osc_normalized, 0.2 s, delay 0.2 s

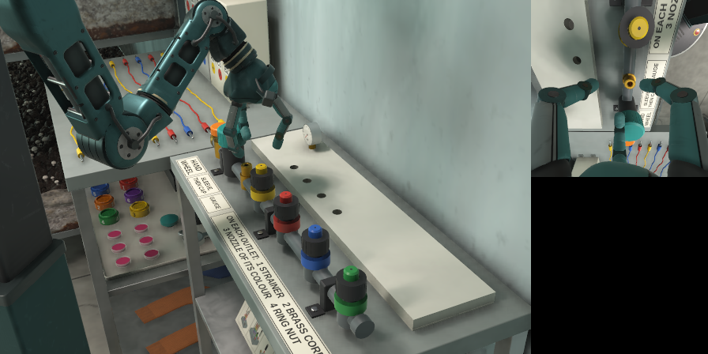R 409 -192 972, 1 0 -100, -18 98 0, 68, tips 0 -43 152, 37 21 152, -35 20 152. Base. Camera -559 -566 1468, 82 30 -48, 32 -95 -5

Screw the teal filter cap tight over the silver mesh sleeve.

[0.160, 0.153, -0.001, 0.000, 0.000, 0.000, 0.08, 0.000, 0.000, 0.000, 0.000, 0.000, 0.000, -0.021, 0.009, 0.005, 0.000, 0.000, 0.000]
